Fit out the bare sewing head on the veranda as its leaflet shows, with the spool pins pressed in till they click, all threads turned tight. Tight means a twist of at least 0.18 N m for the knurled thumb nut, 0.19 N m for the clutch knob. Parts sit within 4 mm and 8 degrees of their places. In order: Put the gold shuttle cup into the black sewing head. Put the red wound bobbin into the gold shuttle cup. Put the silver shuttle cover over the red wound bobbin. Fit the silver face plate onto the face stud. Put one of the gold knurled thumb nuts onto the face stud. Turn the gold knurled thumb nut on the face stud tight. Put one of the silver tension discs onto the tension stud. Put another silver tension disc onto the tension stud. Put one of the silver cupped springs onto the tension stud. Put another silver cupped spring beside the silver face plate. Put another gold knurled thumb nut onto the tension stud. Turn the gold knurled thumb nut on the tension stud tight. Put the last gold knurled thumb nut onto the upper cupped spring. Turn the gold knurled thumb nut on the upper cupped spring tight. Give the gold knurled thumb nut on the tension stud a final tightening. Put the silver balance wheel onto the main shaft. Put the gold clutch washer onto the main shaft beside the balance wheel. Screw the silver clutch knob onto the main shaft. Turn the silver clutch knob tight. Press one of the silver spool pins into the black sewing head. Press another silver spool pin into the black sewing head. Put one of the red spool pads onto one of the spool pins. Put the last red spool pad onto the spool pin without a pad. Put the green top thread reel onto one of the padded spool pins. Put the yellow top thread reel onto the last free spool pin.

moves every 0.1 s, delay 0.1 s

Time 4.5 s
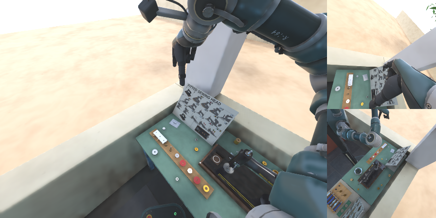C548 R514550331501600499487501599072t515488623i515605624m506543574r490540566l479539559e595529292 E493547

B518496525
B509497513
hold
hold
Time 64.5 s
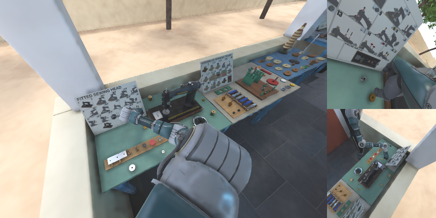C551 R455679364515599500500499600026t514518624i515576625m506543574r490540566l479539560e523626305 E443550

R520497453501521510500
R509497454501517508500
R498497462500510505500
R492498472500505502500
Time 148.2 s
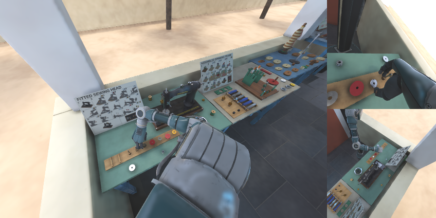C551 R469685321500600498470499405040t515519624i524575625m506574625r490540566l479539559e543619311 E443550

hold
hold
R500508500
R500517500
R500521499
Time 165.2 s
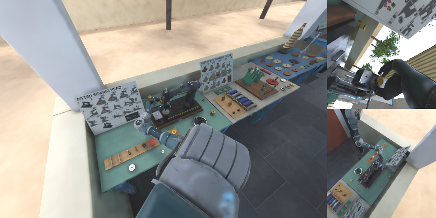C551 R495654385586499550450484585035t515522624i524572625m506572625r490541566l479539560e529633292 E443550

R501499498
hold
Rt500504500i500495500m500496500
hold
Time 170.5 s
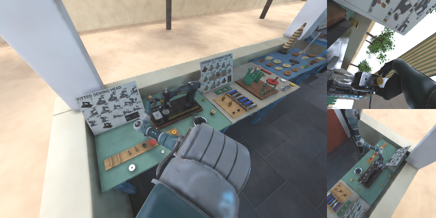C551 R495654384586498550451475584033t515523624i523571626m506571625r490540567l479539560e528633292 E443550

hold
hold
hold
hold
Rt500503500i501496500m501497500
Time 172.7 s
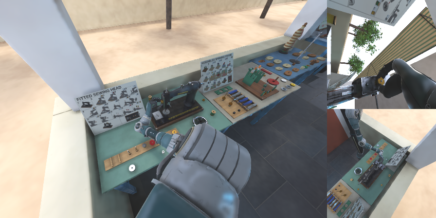C551 R496655384586497550459438567015t510532623i524558625m507566626r490541558l479540553e521631294 E443550

R502494495505501502500t510530487r499501498
hold
Rt510529488r500501499l500501499
R501494497503500501500i495486494r500501499
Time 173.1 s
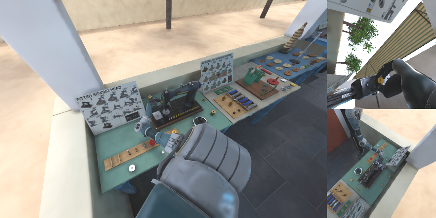C551 R496654384587496550460434564014t512533623i526559625m505566626r490542557l478541552e519631294 E443550

R502494496507500503500
R502494496510501505500
R502494495508501504500
hold
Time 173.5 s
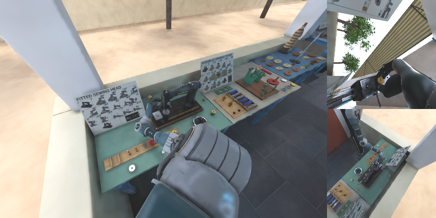C551 R496654383587496550463428558014t512533623i526559625m505566626r490543556l478542551e518631295 E443550

Rt511528487i495485493
Rt506528487i495485494m501482492
R502494495503501501500
R502493495507501503500
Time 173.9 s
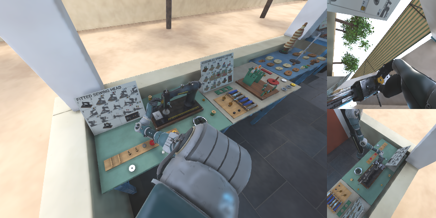C551 R496654383586496550464427558014t512533623i526559625m506566626r490543556l478542551e517630295 E443550

R502493494510501504500
R502495495507501503500
Ri495481492m498484493
hold
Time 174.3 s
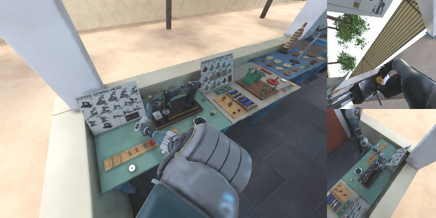C551 R496654383587496550467421551016t513532623i526562626m508565625r490543556l478542551e514630296 E443550

hold
R502496495t504521492i497486495m499489495
Rt501506498i499496499m500497499
Rt500499500i500501500m501501500
R501497496t499498500i499501500m501502500
Rt499498500i499500499m500503500
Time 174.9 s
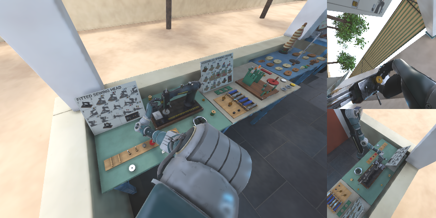C551 R496653383587495549467420551019t513531623i527566626m507564625r490543556l478542551e514630297 E443550

Rt499497500i499500499m500504500
Rt500494500i499505499m500506500r500499502l500499501
Rt501492501i498507499m500506500r500499504l500499504
Rt502494501i498506499m499504500l500499503
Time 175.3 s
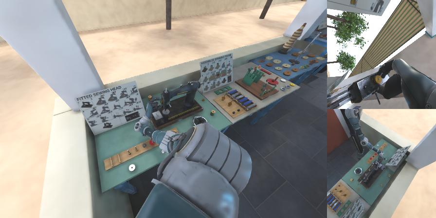C551 R496653384587495549467420551028t513527623i526570626m507570625r490542557l478541551e513629298 E443550

Rt502496501i499502500r500499506l501499505
Rl500500503
R500499500i500499500r500499505l500500503
R499500501r500500502l500500502
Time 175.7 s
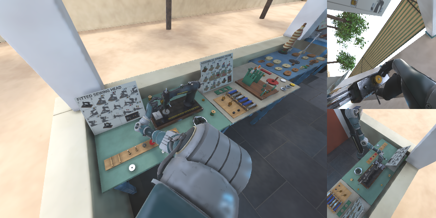C551 R496653384587495549467420551036t515521624i524573625m506573625r490541563l478540557e513629298 E443550

R497501500r500500502
R495501499
R493500497l501500501
R492499495
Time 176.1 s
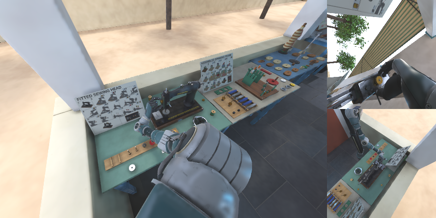C551 R495654384587495549467420551036t515521624i524573625m506573625r490540566l478540558e510629299 E443550

R495499495
Rl500499501
hold
hold
R491499494t500498500i500502500m500502500
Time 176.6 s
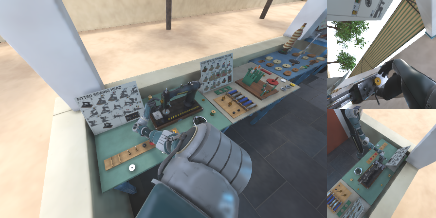C551 R492654383587495549467420551036t515521624i524573625m506573625r490540566l479539560e509629298 E443550

R483498490498499501500
R481497487493495502500m500501500
R487497487488492503500
R493495488484489505500
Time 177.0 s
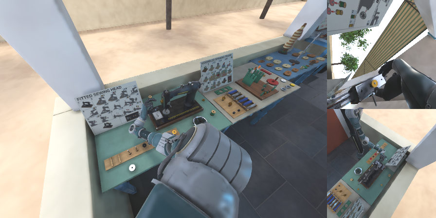C551 R487654380585500553466423555040t515520624i524575625m506574625r490540566l479539560e510630296 E443550

R497494490480486506500
R499493491478485506500
R500493492478484506500
R500495490478484506500e541499490
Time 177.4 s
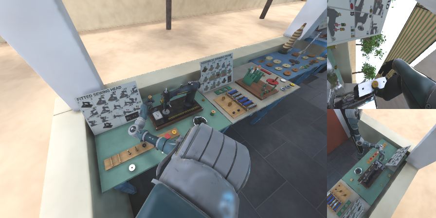C551 R484653377571528565459441570040t515519624i524575625m506574625r490540566l479539560e531635286 E443550

R500497487478484506500
R499500484478484506500
R497502480478484507500
R495505476478484506500
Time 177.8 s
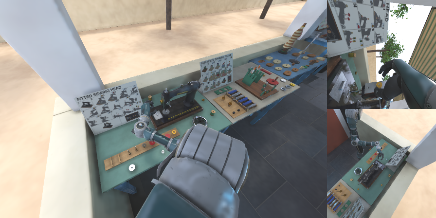C551 R483654371552555565447461575040t515519624i524575625m506574625r490540566l479539560e545633282 E443550

R494508473478484506500
R494510471478483506500e531488503
R493512468478483506500e531485507
R491514465478483506500e528484508
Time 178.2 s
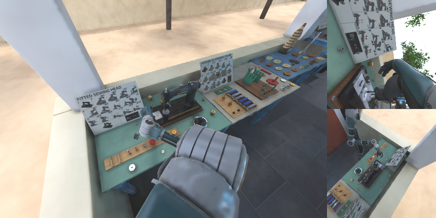C551 R480659359532578554431480570040t515519624i524575625m506574625r490540566l479539560e557629282 E443550

R490517462478483506500e525484508
R489519461478483506500e523484511
R489521460478483506500e520483514
R488523460478483506500e517482517
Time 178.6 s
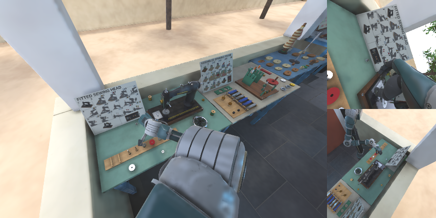C551 R475667342514593533417493555040t515519624i524575625m506574625r490540566l479539560e567622286 E443550

R488526460478483505500
R489530462479484505500
R490533466481486505500
R493530476486490503500
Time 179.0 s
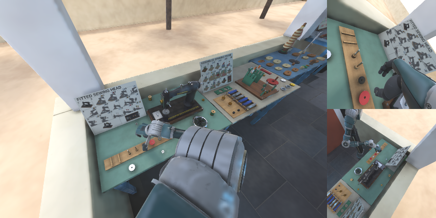C551 R470677327503599510407499538040t515519624i524575625m506574625r490540566l479539560e570618292 E443550

R496524487492494502500
R499514495
R500506498
hold
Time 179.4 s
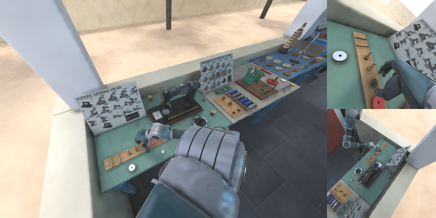C551 R469685322500600500405500530040t515519624i524575625m506574625r490540566l479539560e569616296 E443550

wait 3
R500500500
R500501500
hold
hold
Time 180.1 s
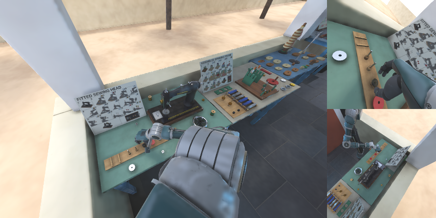C551 R469686322500600500405501530040t515519624i524575625m506574625r490540566l479539560e569616296 E443550

hold
R500507499
R500516499
R500520499
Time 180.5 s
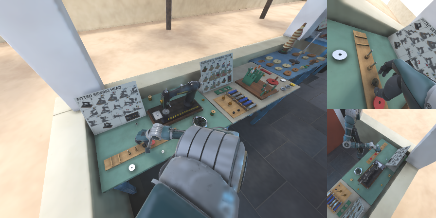C551 R469688322500600500405501531040t515519624i524575625m506574625r490540566l479539560e569617295 E443550

R500518499
R500511499500500500500
hold
hold
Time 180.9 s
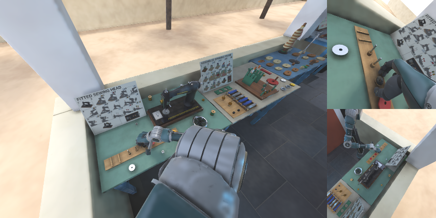C551 R469694322501600499405501530040t515519624i524575625m506574625r490540566l479539560e567619294 E443550

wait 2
Rt500503500i500498500m500497500
Rt500505500i500493500m500495500
Ri500490500m500495500
Rt500504500i500496500m500495500
Rt500504500i500496500m500495500
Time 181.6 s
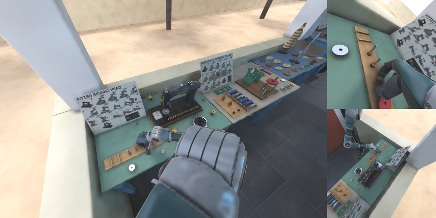C551 R469694322501600499405501530031t515523624i524568625m506570625r490540566l479539560e567619294 E443550

Rt500504500m500496500
Rt500504500
Rt501504499i499499500m500498499r500500499l500500499
Rt501506498i499497499m500497498r500500497l501500497
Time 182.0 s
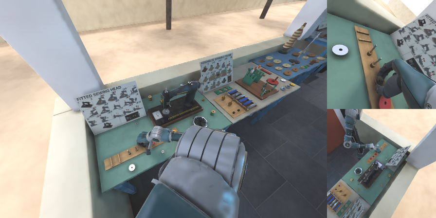C551 R469694322501600499405501530023t515527624i524565625m506565625r490540566l479539560e567619294 E443550

hold
R500498499t500506499i500496499m500496499r500500497l501501497
R500488500500499499500r500500497l501500497
R502477501502497497500l500500498
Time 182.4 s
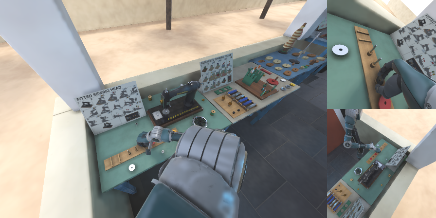C551 R469694322501600499405501530021t515528624i524565625m506564624r490540563l479539557e567619294 E443550

R505472504505492493500r500500497l500500498
R509472507508486489500
R512475510510482486500
R514479511511480484500r500501498l500501499
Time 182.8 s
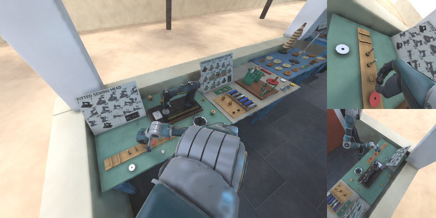C551 R471684324509599507402508520021t515528624i524564625m506564625r490540560l479539554e568613302 E443550

R515484511511480482500
R515487511511480482500
R515489511512479483500t500504499i499498500m500499500r499501500
R516490511512479483500
